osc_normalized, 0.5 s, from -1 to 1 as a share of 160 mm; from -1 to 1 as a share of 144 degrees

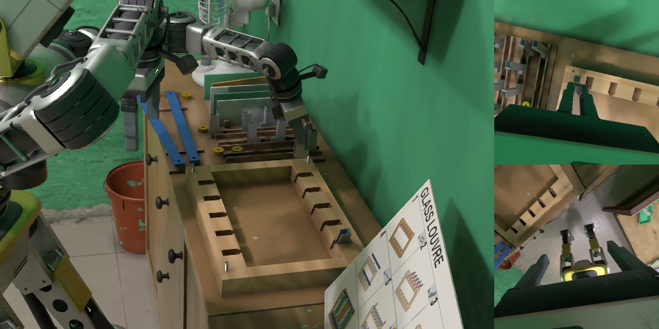R 278 -24 326, 0 0 -100, 0 -100 0, 110. L 510 393 132, 26 26 -93, 41 -90 -14, 13. Base. Camera 638 -1161 941, -13 86 -50, 98 18 5

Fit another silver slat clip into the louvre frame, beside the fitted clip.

[0.000, 0.000, 0.000, 0.000, 0.000, 0.000, -1.00, 0.294, -0.634, -0.053, 0.046, 0.022, -0.004, 1.00, 0.000, 0.000, 0.000]
